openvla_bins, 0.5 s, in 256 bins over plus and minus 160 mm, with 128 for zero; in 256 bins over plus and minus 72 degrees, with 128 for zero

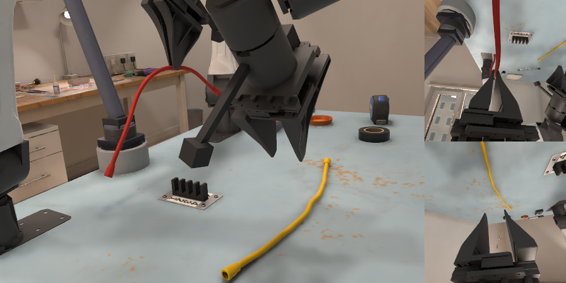R 87 11 479, 46 59 67, -78 -11 62, 36. L -63 -137 697, -34 92 -20, 73 12 -67, 6. Camera 262, -7 -96 -28

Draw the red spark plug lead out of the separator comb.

128 128 128 128 128 128 122 145 173 155 127 128 127 0
